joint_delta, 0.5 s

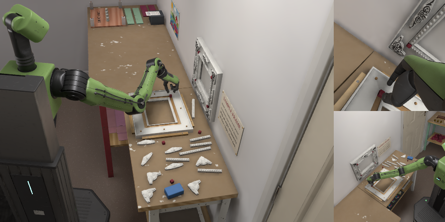R joints 32 38 74 -89 58, 547 -567 61, 0 0 -100, 27 -96 0, 10, tips 15 29 124, 15 65 126, 7 44 72, -10 41 66. Torso joints 646. Base. Camera -963 -610 1171, 77 3 -64, 7 -100 3

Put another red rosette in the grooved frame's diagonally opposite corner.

R492527548409555502t500498500i500502500m500500502r500500500 B500500500
